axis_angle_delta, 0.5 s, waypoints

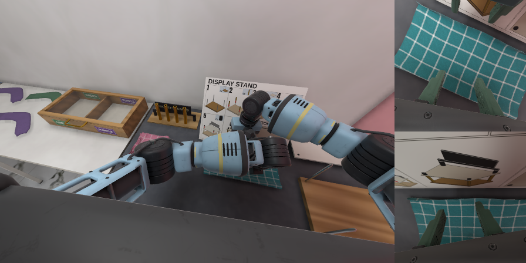R 547 -120 876, -1 7 -100, 14 -99 -8, 52. L 430 -139 875, 32 10 -94, 15 -99 -5, 52. Base. Head 8 50. Camera 144 10 1389, 64 9 -77, 14 -99 0

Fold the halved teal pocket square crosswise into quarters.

right position: 0.0 0.1 0.0; rotation: -0.84 0.48 0.23 0.1
left position: 0.0 0.1 0.0; rotation: -0.98 -0.22 -0.03 0.1
base: -1.4 -4.5 -12.7
head: 0.0 -0.1
